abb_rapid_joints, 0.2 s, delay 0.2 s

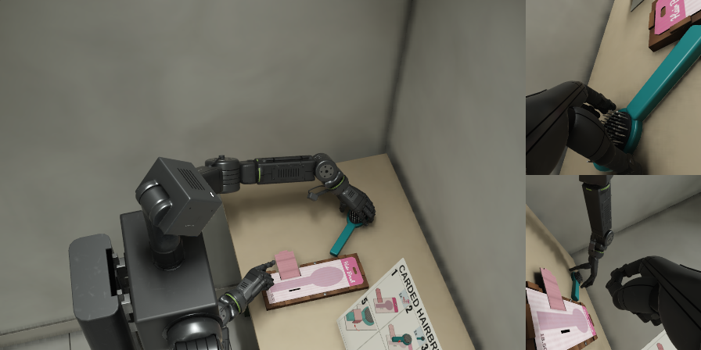R joints -1 15 -79 118 -67 -53 46, 291 120 106, 72 16 -67, 46 61 64, 0, tips 28 66 80, 24 89 104, 4 34 54, -8 31 50, -18 32 46. L joints 33 39 -31 63 78 -50 -63, 600 323 20, 19 5 -98, -63 77 -8, 74, tips 13 5 105, 17 -80 107, 4 -83 105, -11 -84 103, -23 -83 88. Torso joints 776. Base. Camera 75 -803 1762, 13 60 -79, 97 -23 -1
T_ROB_R: MoveAbsJ [-1.1,15.4,-78.5,117.8,-67.1,-53.1,45.7], vmax, fine, tool0;
T_ROB_R: g_MoveTo 0.0;
T_ROB_R: Set_thumb [27.9,65.6,79.5];
T_ROB_R: Set_index [23.6,89.2,104.2];
T_ROB_R: Set_middle [4.4,33.7,53.7];
T_ROB_R: Set_ring [-8.3,31.4,49.7];
T_ROB_R: Set_little [-18.4,31.7,45.5];
T_ROB_L: MoveAbsJ [33.2,39.3,-31.0,62.8,78.3,-49.9,-62.7], vmax, fine, tool0;
T_ROB_L: g_MoveTo 73.6;
T_ROB_L: Set_thumb [12.9,4.6,104.8];
T_ROB_L: Set_index [17.1,-80.0,106.9];
T_ROB_L: Set_middle [3.6,-83.3,105.1];
T_ROB_L: Set_ring [-10.9,-84.0,102.6];
T_ROB_L: Set_little [-23.3,-83.3,87.9];
Set_torso [776.2];
Set_base [0.0,0.0,0.0];

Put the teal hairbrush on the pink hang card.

T_ROB_R: MoveAbsJ [-1.1,15.4,-78.5,117.7,-67.2,-53.1,45.8], vmax, fine, tool0;
T_ROB_R: Set_thumb [27.9,65.9,79.9];
T_ROB_R: Set_index [24.0,92.0,102.2];
T_ROB_R: Set_middle [4.5,33.9,54.0];
T_ROB_R: Set_ring [-8.2,32.1,48.9];
T_ROB_R: Set_little [-18.2,31.7,45.4];
T_ROB_L: MoveAbsJ [34.9,38.4,-34.4,63.1,67.8,-47.3,-51.5], vmax, fine, tool0;
T_ROB_L: g_MoveTo 73.9;
T_ROB_L: Set_thumb [13.0,3.6,103.8];
T_ROB_L: Set_index [18.1,-82.3,104.8];
T_ROB_L: Set_middle [3.6,-81.5,105.1];
T_ROB_L: Set_ring [-10.9,-83.0,102.6];
T_ROB_L: Set_little [-23.4,-82.1,88.4];
